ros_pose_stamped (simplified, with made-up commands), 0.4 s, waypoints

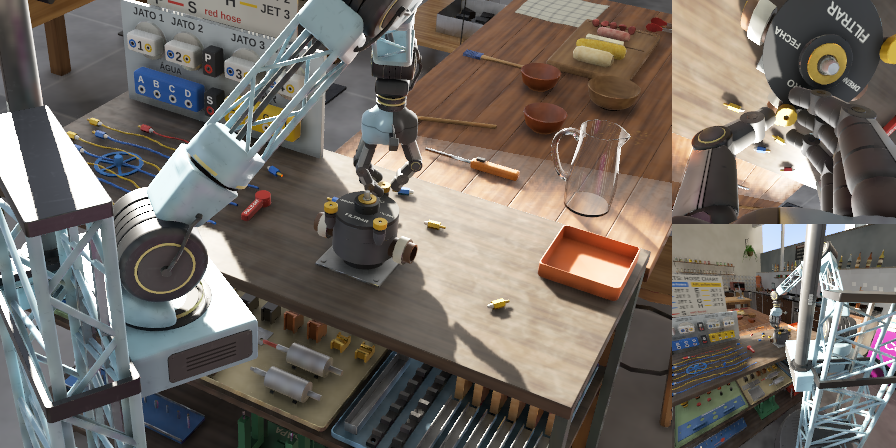R 647 253 972, 0 -1 -100, -86 51 -1, 26, tips 0 -23 175, 30 14 176, 0 27 179, -30 14 176. Base. Camera -321 -1158 2010, 43 71 -56, 87 -50 4
pose: {position: {x: 0.6474, y: 0.2529, z: 0.9722}, orientation: {x: 0.497, y: -0.868, z: 0.004, w: 0.002}}
gripper: {position: 0.0263}
thumb: {thumb_x: 0.0000, thumb_y: -0.0228, thumb_z: 0.1751}
index: {index_x: 0.0303, index_y: 0.0142, index_z: 0.1756}
middle: {middle_x: 0.0000, middle_y: 0.0269, middle_z: 0.1786}
ring: {ring_x: -0.0303, ring_y: 0.0143, ring_z: 0.1756}
base: {forward: 0.0000, left: 0.0000, turn_left: 0.000}

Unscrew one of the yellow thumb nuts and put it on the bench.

pose: {position: {x: 0.6475, y: 0.2532, z: 0.9730}, orientation: {x: 0.490, y: -0.872, z: 0.004, w: 0.002}}
gripper: {position: 0.0416}
thumb: {thumb_x: 0.0000, thumb_y: -0.0325, thumb_z: 0.1760}
index: {index_x: 0.0303, index_y: 0.0284, index_z: 0.1777}
middle: {middle_x: 0.0000, middle_y: 0.0317, middle_z: 0.1781}
ring: {ring_x: -0.0303, ring_y: 0.0286, ring_z: 0.1777}
